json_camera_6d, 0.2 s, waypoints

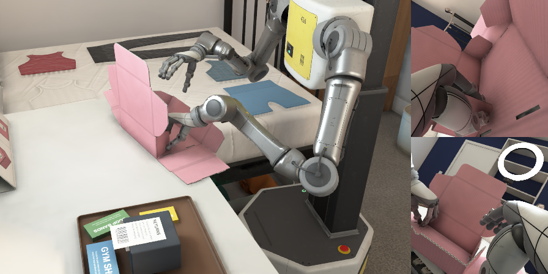R -102 -191 1683, -35 93 -10, -51 -28 -81, 104, tips 8 -13 131, 25 116 133, 7 117 133, -11 116 130. L -123 27 1481, -45 84 31, 73 55 -40, 0, tips 18 -44 133, 25 -58 135, 6 -57 134, -11 -58 130. Base. Camera 1578, 1 -86 -51
{"right": {"position": [-0.102, -0.191, 1.683], "rotation": [0.786, 0.236, -0.571, -0.508, -0.281, -0.814], "gripper": 0.104, "thumb": [0.008, -0.013, 0.131], "index": [0.025, 0.116, 0.133], "middle": [0.007, 0.117, 0.133], "ring": [-0.011, 0.116, 0.130]}, "left": {"position": [-0.123, 0.027, 1.481], "rotation": [0.506, -0.047, 0.861, 0.734, 0.548, -0.401], "gripper": 0.000, "thumb": [0.018, -0.044, 0.133], "index": [0.025, -0.058, 0.135], "middle": [0.006, -0.057, 0.134], "ring": [-0.011, -0.058, 0.130]}, "base": [0.000, 0.000, 0.000]}

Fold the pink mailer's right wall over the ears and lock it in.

{"right": {"position": [-0.091, -0.178, 1.663], "rotation": [0.720, 0.237, -0.652, -0.551, -0.377, -0.745], "gripper": 0.104, "thumb": [0.008, -0.012, 0.132], "index": [0.025, 0.114, 0.134], "middle": [0.006, 0.114, 0.134], "ring": [-0.011, 0.113, 0.131]}, "left": {"position": [-0.122, 0.033, 1.484], "rotation": [0.513, -0.048, 0.857, 0.733, 0.545, -0.408], "gripper": 0.000, "thumb": [0.011, -0.070, 0.122], "index": [0.020, -0.037, 0.124], "middle": [0.006, -0.046, 0.128], "ring": [-0.011, -0.057, 0.130]}, "base": [0.000, 0.000, 0.000]}
